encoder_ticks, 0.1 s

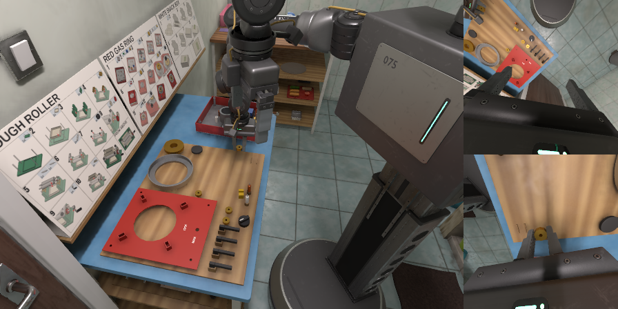R joints 82 63 -115 126 -65 -22 -97, 338 -384 94, 0 0 -100, 92 -40 0, 24. L joints 143 -9 -118 88 -52 53 -167, 455 -47 487, 0 0 -100, 0 100 0, 110. Torso joints 853. Base. Camera 621 331 779, -24 -69 -69, -94 33 0
2978,2764,736,3487,1311,1801,946,24,3672,1946,705,3055,1458,2649,145,110,853,0,0,2048

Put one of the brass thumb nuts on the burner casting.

2980,2851,746,3432,1324,1836,843,0,3672,1946,705,3055,1458,2649,145,110,853,0,0,2048
